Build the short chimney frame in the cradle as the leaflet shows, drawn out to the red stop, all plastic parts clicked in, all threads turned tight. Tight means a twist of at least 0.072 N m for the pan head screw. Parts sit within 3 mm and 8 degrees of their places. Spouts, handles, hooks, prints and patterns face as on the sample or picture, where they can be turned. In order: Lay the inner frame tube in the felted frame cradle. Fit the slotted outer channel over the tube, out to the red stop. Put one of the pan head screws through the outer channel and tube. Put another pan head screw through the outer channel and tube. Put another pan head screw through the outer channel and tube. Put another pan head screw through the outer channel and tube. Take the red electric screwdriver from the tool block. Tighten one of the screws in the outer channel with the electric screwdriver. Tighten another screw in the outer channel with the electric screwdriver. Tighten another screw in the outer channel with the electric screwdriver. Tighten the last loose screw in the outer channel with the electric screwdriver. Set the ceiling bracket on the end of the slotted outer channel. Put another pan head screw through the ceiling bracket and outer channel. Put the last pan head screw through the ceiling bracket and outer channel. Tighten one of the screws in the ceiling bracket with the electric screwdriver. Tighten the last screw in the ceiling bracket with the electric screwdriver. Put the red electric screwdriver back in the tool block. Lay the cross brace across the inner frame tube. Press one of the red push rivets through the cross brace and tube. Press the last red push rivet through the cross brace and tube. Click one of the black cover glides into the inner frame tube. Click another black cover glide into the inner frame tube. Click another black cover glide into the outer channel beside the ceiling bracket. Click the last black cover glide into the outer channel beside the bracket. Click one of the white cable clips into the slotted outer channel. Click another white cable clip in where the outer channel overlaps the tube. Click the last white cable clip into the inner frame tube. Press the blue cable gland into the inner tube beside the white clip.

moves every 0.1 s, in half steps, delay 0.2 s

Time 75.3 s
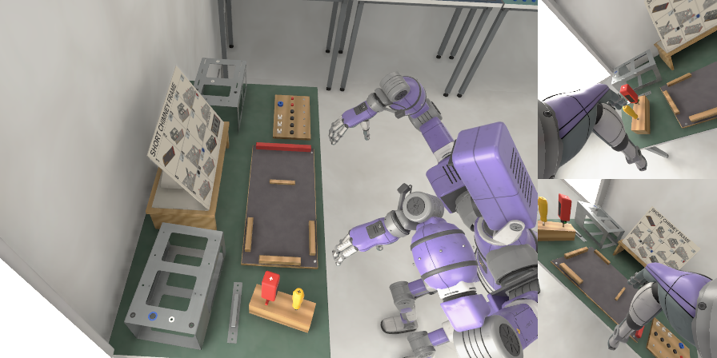C551 R574732479499600500401500484096t515488623i521606624m504606625r487607622e645733512 L563725372500600500599500516096t515512623i521394624m504394625r487393622e610694305

hold
R500494500 L500494500e492510501
R502480500e494490499 L502478500e479520506
R502464500e490478497 L502462500e475516511
R500450500500500502500e490464499 L500452500500500502500e478506516
R500446500e490456499 L500448500e480502520
R500454500e494460499 L500454500e484498520
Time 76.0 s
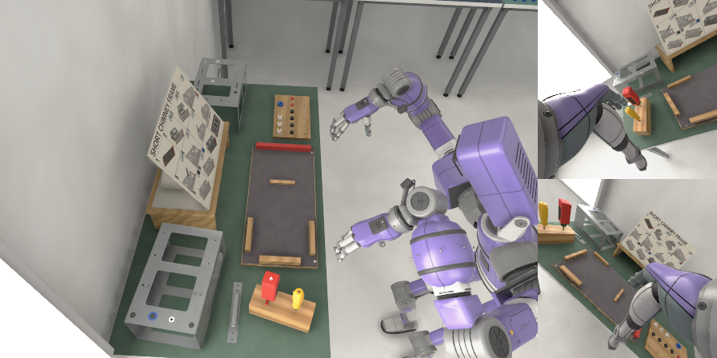C551 R574724479499600500401499484096t515488623i521606624m504606625r487607622e643728511 L563717372499600500599501516096t515512623i521394624m504394625r487393622e605696307

R498460500e496462498 L500460500e486496520
R498472500e500470498 L498472500e489498515
R500488500500500498500e498486498 L498490500500500498500e493502511
L498502500
R500502500
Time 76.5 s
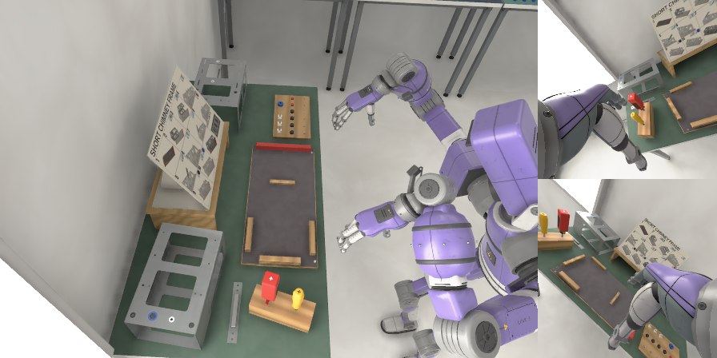C551 R574715479499600500401499484096t515488623i521606624m504606625r487607622e642720511 L563708372500600500599500516096t515512623i521394624m504394625r487393622e602696311

hold
R500498500
hold
B504498499
B511495496
B520491493
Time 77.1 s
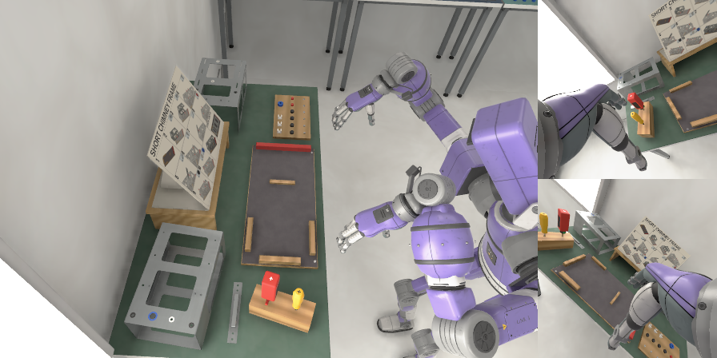C551 R574715479500600500401500484096t515488623i521606624m504606625r487607622e641720511 L563708372500600500599500516096t515512623i521394624m504394625r487393622e601697312

B529487490
B537482487
B544479485
B550476483
B554474481
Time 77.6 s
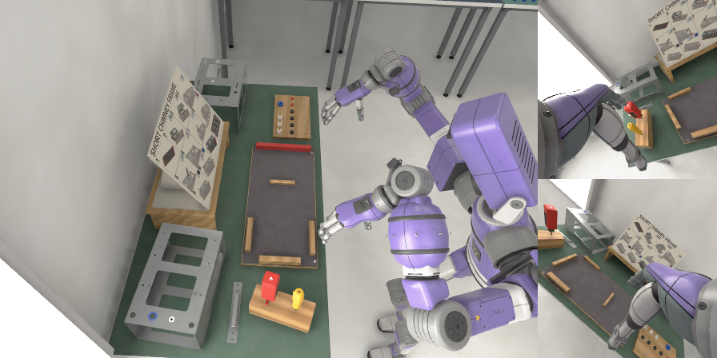C551 R562715487499600500401499488096t515488623i521606624m504606625r487607622e628720518 L547708381500600500599500512096t515512623i521394624m504394625r487393622e580696320

B557473480
B559472479
B561471478
B560471479
B557472480
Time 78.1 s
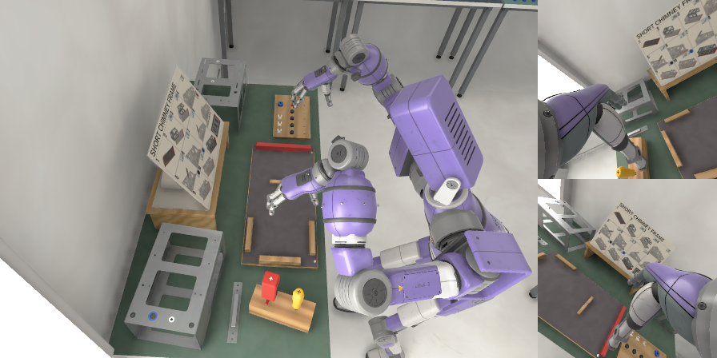C551 R536715507499600500400499496096t515488623i521606624m504606625r487607622e605720533 L514708402500600500600500505096t515512623i521394624m504394625r487393622e541696339

B556473480
B551476482
B543480485
B537483487
B530486489
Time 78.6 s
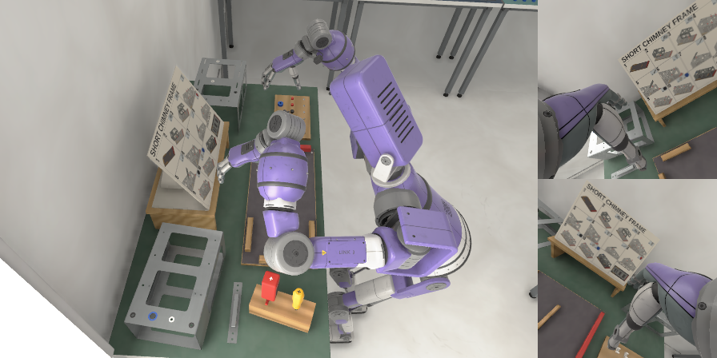C551 R513715528500600500400500503096t515488623i521606624m504606625r487607622e584720548 L482708425500600500600500497096t515512623i521394624m504394625r487393622e507696359

B521490493
B512494496
hold
hold
hold
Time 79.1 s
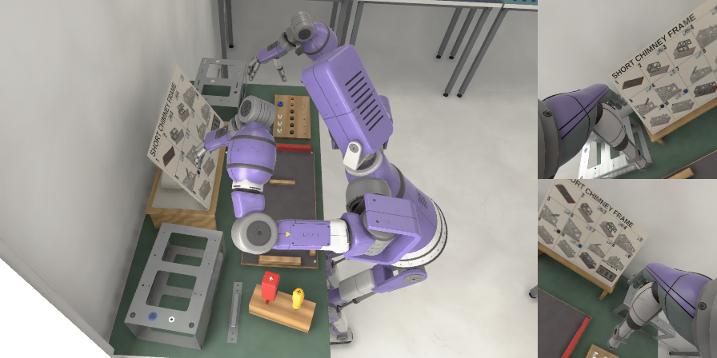C551 R504715537500600500400500506096t515488623i521606624m504606625r487607622e578720553 L470708435500600500600500494096t515512623i521394624m504394625r487393622e496696367

hold
hold
L487516487500492496500t500497501i500503501m500504500r500504500e504494483
L475534470499482490500t500491501i500509501m500510500r500510500e510484465
L463548455501476486500t500488501i500511501m500512500r500512500e514484456
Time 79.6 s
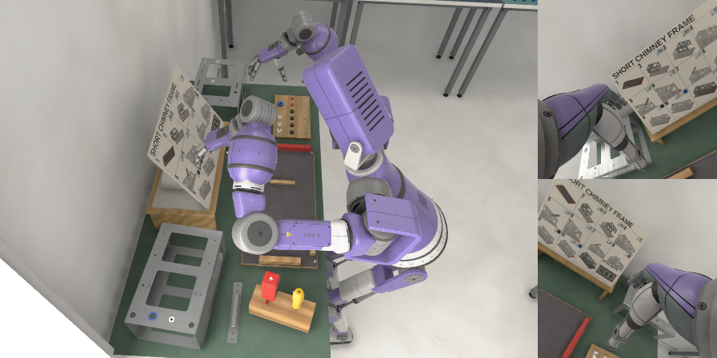C551 R504715537500600500400500506096t515488623i521606624m504606625r487607622e578720553 L471709434500600500600500495096t515512623i521394624m504394625r487393622e496696365

L455556448502472484500t500488500i500512500m500512500r500512500e515486454
L450560445502468482500t500489500i500511500m500512500r500512500e516488458
L452558443504468481500t500488500i500511500m500512500r500512500e513494467
L456556438504468483500t500487500i500511500m500512500r500512500e507514469
L457552436504468483500t500488500i500511500m500512500r500511500e502526476
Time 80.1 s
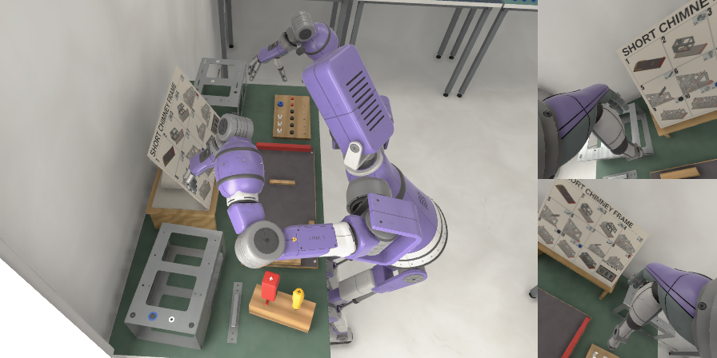C551 R504715537500600500400500506096t515488623i521606624m504606625r487607622e578720553 L460723421515599503597485520069t515495624i521412626m504412625r488412622e500693355

L459548436506468483500t500495500i500503500m500501500r500505500e502532476
L461544432509468485500t501479496i500512498m500506498r500504500e503530474
L465540429509468485500t500499500i500503500m500503500e508524475
L465536429509468487500t500492499i500507500m500505500
L469532431509468487500t499507502i500498501m500501501
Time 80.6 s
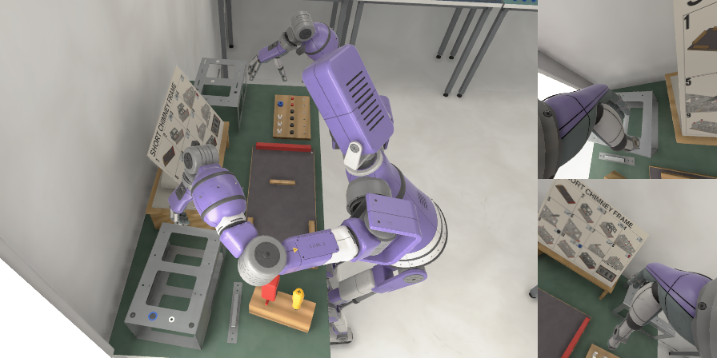C551 R504715537500600500400499506096t515488623i521606624m504606625r487607622e578720553 L449736404528595516583468546035t516475623i521427625m504424624r488424622e501700348

L474528438509468487500t500504501
L478522444509468489500i500497500m500499500
L481520450509466491500
L484514457511468491500
L488512461511468491500
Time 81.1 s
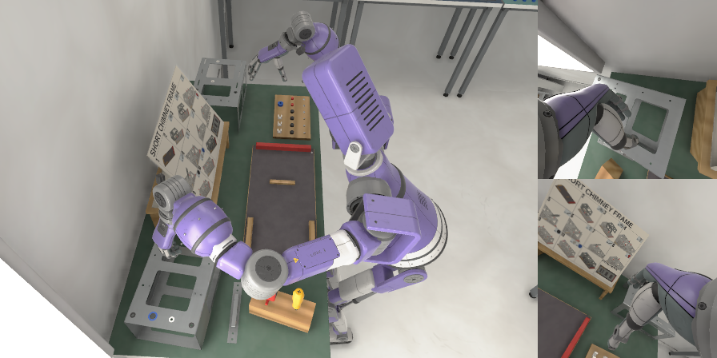C551 R504715537500600500400500506096t515488623i521606624m504606625r487607622e578720553 L442744387532589534560454565039t515480625i521426626m504426625r488425622e502705344

L493510469511466493500
L495508472512466495500
L498508476512468495500e510502483
L498508478514468495500
L498512480514468495500
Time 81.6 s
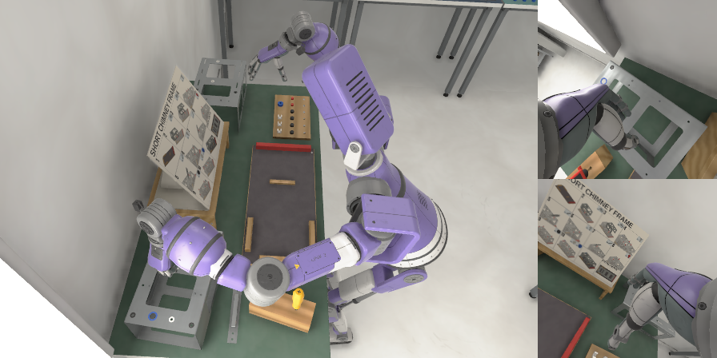C551 R505715537500600500400500506096t515488623i521606624m504606625r487607622e578720553 L439746379524581553534442574040t515480625i521426625m504425625r488425622e504707340

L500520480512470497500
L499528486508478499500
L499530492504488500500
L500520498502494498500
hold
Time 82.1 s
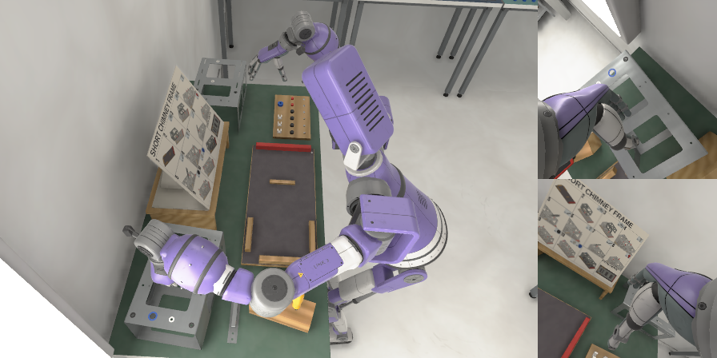C551 R505715537500600500400500506096t515488623i521606624m504606625r487607622e578720553 L438752374511575565513434574040t515480625i521426625m504425625r488425622e506711336

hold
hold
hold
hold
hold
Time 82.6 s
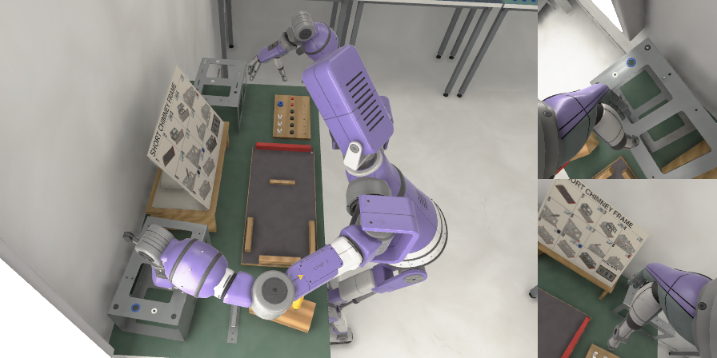C551 R505715537500600500400500506096t515488623i521606624m504606625r487607622e578720553 L438753374511574566511433574040t515480625i521426625m504425625r488425622e506712336

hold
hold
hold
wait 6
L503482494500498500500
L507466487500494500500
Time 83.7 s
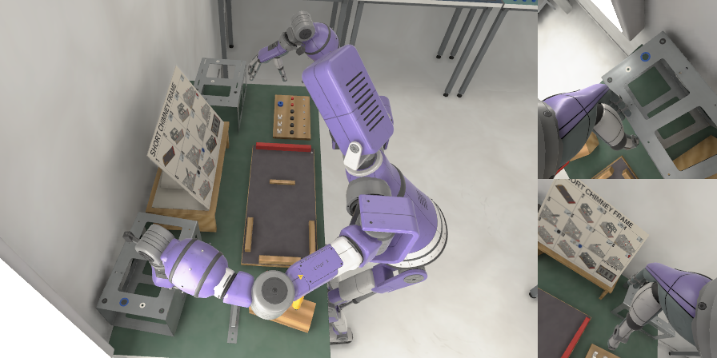C551 R505715537500600500400500506096t515488623i521606624m504606625r487607622e578720553 L438753374511574566511433574040t515480625i521426625m504425625r488425622e506712336

L519474472500488500500
L530492461500482500500
L530496463500484500500
L522492476500488500500
L509494491
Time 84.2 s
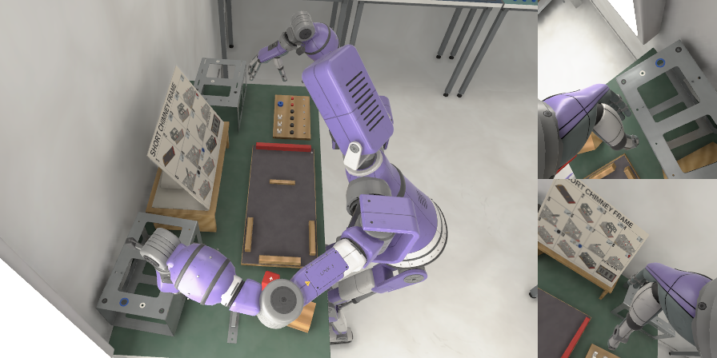C551 R505715537500600500400500506096t515488623i521606624m504606625r487607622e578720553 L444748366502575567502433575040t515480625i521426625m504425625r488425622e512711328

L502498498
hold
hold
B500501499
B502504490
B507510473
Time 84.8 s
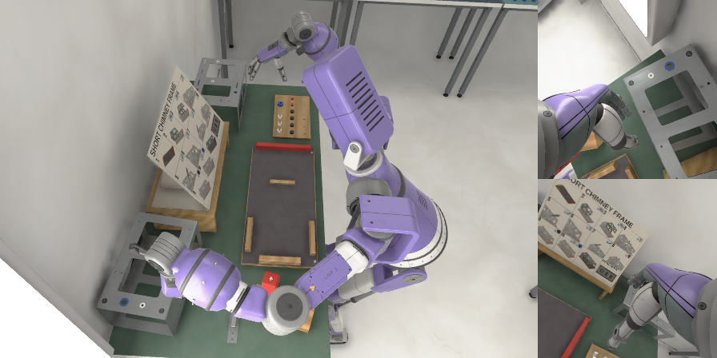C551 R505715537500600500400500506096t515488623i521606624m504606625r487607622e578720553 L444747365501575567501433575040t515480625i521426625m504425625r488425622e513711327

B512517455
B515521445
B517523441
B516521446
B512516457
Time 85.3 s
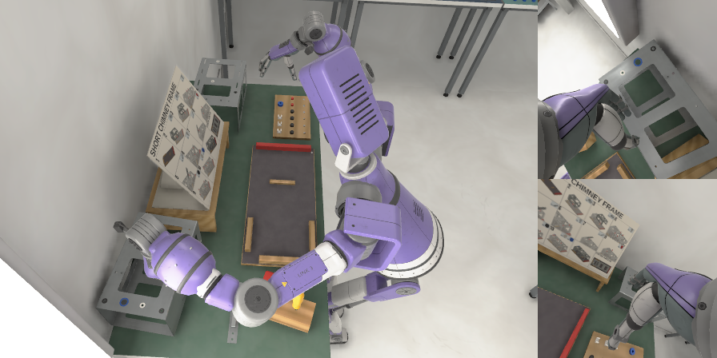C551 R517715541499600500403499523096t515488623i521606624m504606625r487607622e592720545 L429747382512575566513433573040t515480625i521426625m504425625r488425622e490711333

B507510473
hold
hold
hold
hold
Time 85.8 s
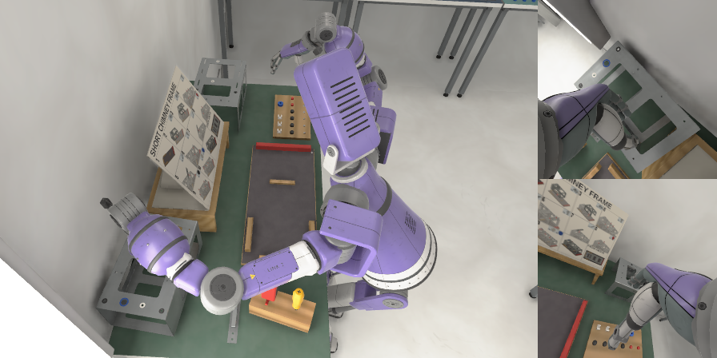C551 R523715543500600500405499531096t515488623i521606624m504606625r487607622e598720540 L422747392518575564519433572040t515480625i521426625m504425625r488425622e479711337

hold
hold
hold
L488512479500492500500
L478524460500486500500
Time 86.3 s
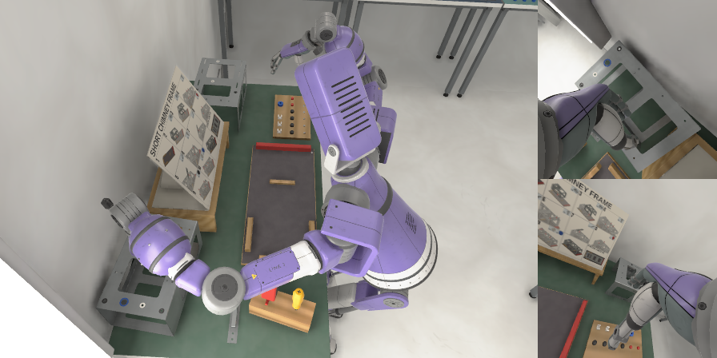C551 R523715543500600500405500531096t515488623i521606624m504606625r487607622e598720540 L422747392518575564519433572040t515480625i521426625m504425625r488425622e479711337

L475528456500486500500
L481522468500490502500
L490512483500494502500
hold
hold
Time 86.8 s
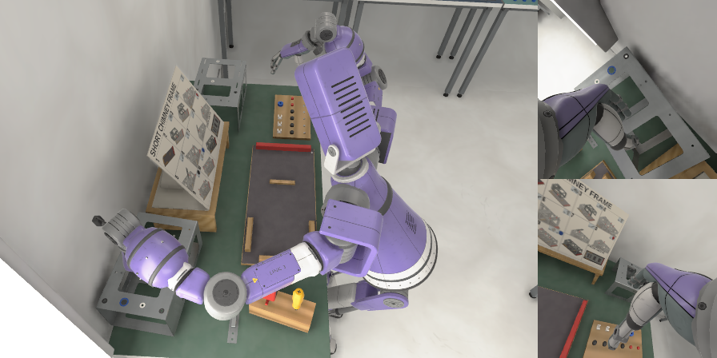C551 R523715543500600500405500531096t515488623i521606624m504606625r487607622e598720540 L417753384511574566513433573040t515480625i521426625m504425625r488425622e480713335

hold
hold
L500516500
L500532500
L500536502
L500534504
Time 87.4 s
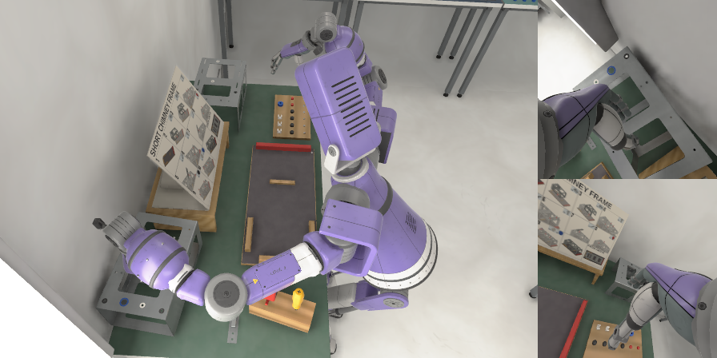C551 R523715543500600500405500531096t515488623i521606624m504606625r487607622e598720540 L417756384511575566512433573040t515480625i521426625m504425625r488425622e480715335

L500532504504500498500
L500528504508500497500
L500516504516498498500
L500506502524498498500
L502502502530500495500
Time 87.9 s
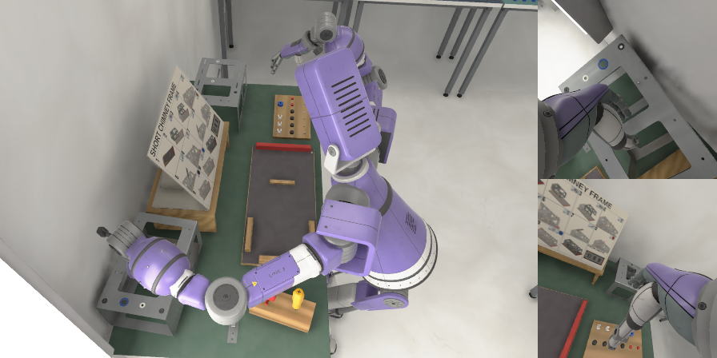C551 R523715543500600500405500531096t515488623i521606624m504606625r487607622e598720540 L417764385512568572511427567040t515480625i521426625m504425625r488425622e481719334

L502502504532500495500
L501500506532500495500
L501498510532500495500e507508491
L501498510524500498500
L501498506516500498500
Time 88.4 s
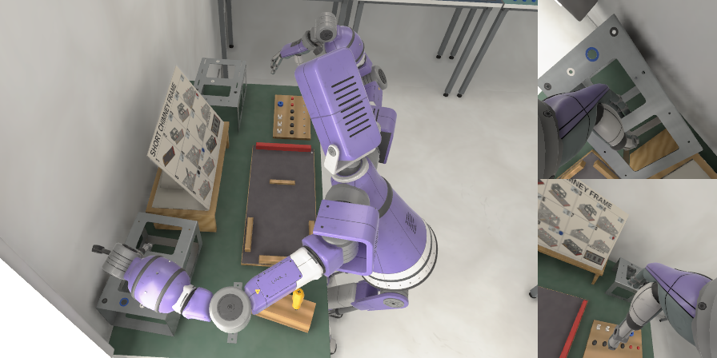C551 R523715543500600500405500531096t515488623i521606624m504606625r487607622e598720540 L417763387514546588507411546040t515480625i521426625m504425625r488425622e483722330

L500500504
L500500502502500500500
hold
hold
Lt500496500i500503500m500502500r500503500
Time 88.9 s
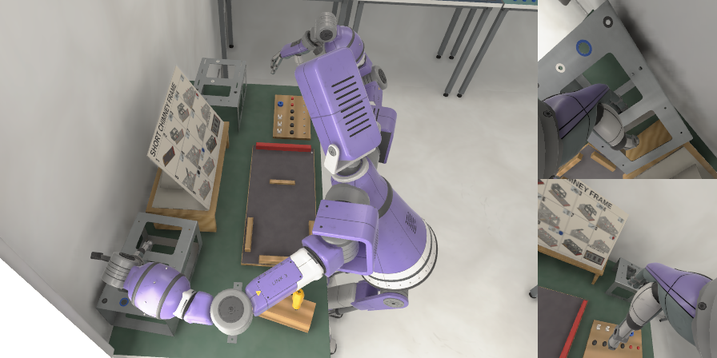C551 R523715543500600500405500531096t515488623i521606624m504606625r487607622e598720540 L417762388515539591507408539040t515480625i521426625m504425625r488425622e484723330

Lt500494500i500505500m500505500r500505500
Li500505500r500505500
L500500500t500495500i500500499m500499500r500499500
Lt500495500i500499500m500499500r500499500
Lt500495500
Lt500495500
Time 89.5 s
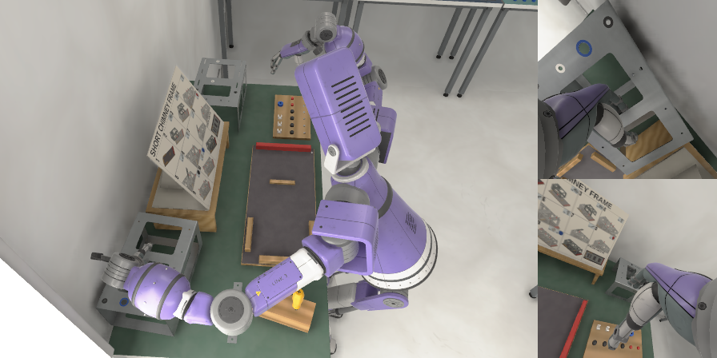C551 R523715543500600500405500531096t515488623i521606624m504606625r487607622e598720540 L417763388515539591507408539031t515473625i521427625m504427625r488426622e484723330

Lt500496500
Lt499495500
Lt499496500
Lt500496500
Lt500495500
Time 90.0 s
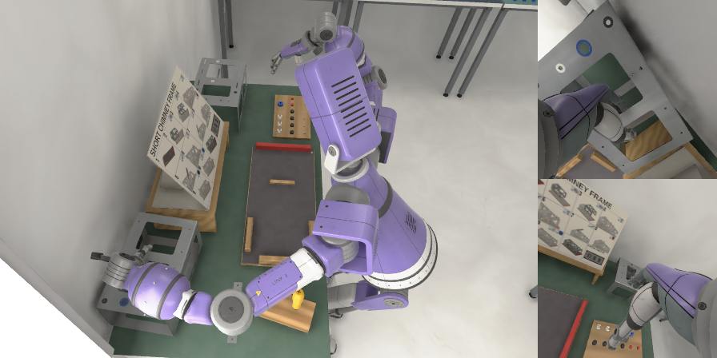C551 R523715543500600500405500531096t515488623i521606624m504606625r487607622e598720540 L417763388515539591507408539024t515466625i521427626m504427625r488426622e484723330

hold
Lt500496500
Lt500495500
Lt500496498i500504499m500502499r500502499
Lt502481491i500513497m500507498r500504499
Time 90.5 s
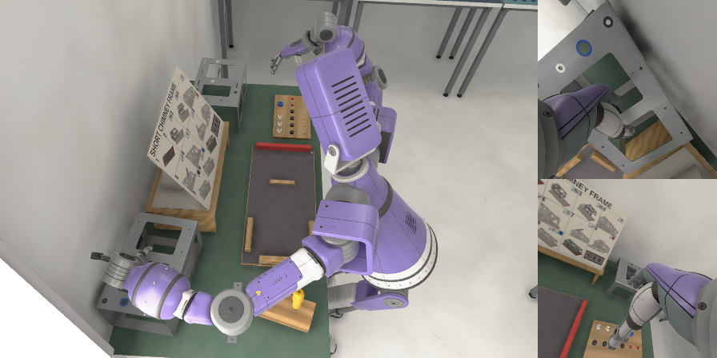C551 R523715543500600500405500531096t515488623i521606624m504606625r487607622e598720540 L417763388515539591507408539018t515460625i521427626m504427625r488426622e484723330

Lt505467479i499523493m500512496r500506499
Lt507461471i499529489m500515495r500507498
Lt505475480r500507498
Lt504478483i499527489m501513495r501507498
hold
Li500528489
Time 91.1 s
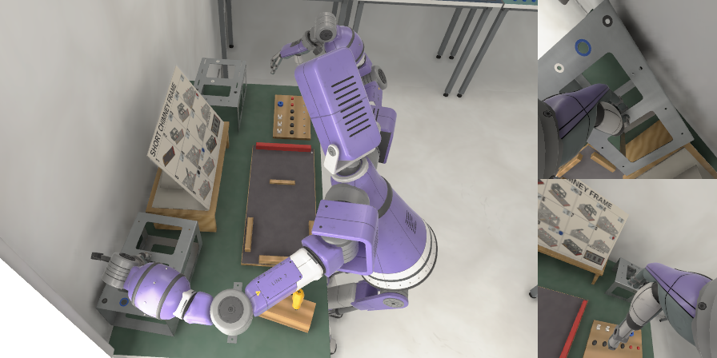C551 R523715543500600500405500531096t515488623i521606624m504606625r487607622e598720540 L417763388515540591507408539000t517440615i521432625m504431624r487430621e484723330

Lt506478483m501514495
Li503528489
L500492498
L500482500
L500472500
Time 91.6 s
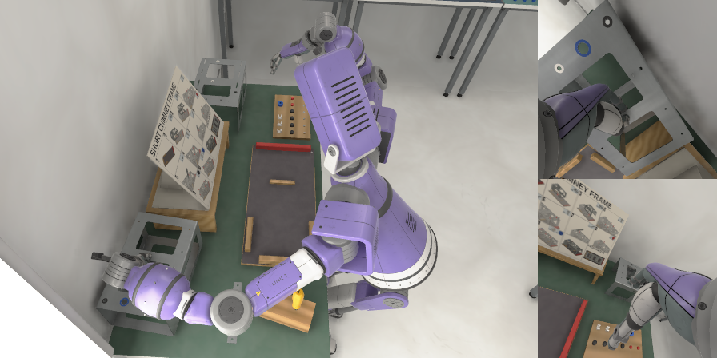C551 R523715543500600500405500531096t515488623i521606624m504606625r487607622e598720540 L417763388514540591507408539000t519440616i525433625m505432624r488430621e484723330

L502462502
L502462500t502478483
L502462498
L502468498
Lt502479484m499514494
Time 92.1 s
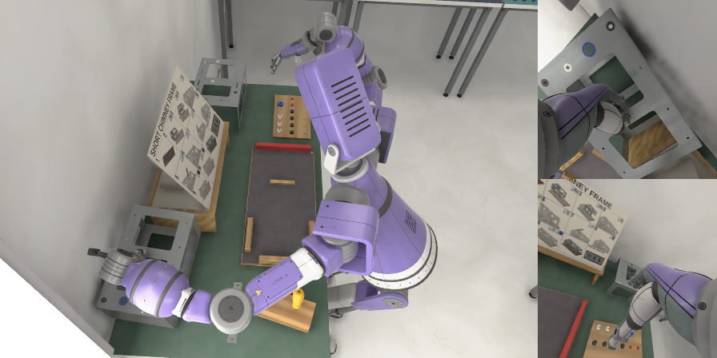C551 R523715543500600500405500531096t515488623i521606624m504606625r487607622e598720540 L417756388515539591506408538000t519440616i526433625m505431625r488429621e484721330

L502490500
hold
hold
L502494498498500500500
Lt502480485i494528488r500509498
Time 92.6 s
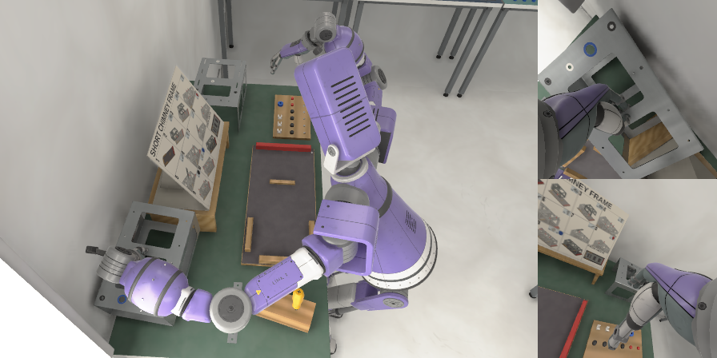C551 R523715543500600500405500531096t515488623i521606624m504606625r487607622e598720540 L417754388515539591506408538000t518440616i526433625m504431625r488428621e484720330

hold
hold
hold
hold
L504492500
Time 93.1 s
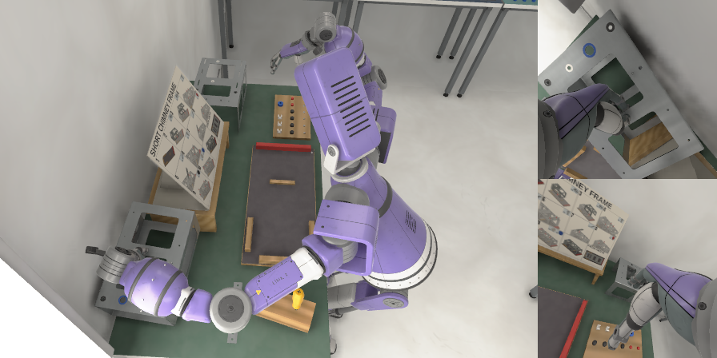C551 R523715543500600500405500531096t515488623i521606624m504606625r487607622e598720540 L417754388515539591506408538000t518440616i525432625m504431625r488429622e484720330

hold
Lt503481486i495529487m501515493r501510497
hold
L500494500496500500500
L502490498
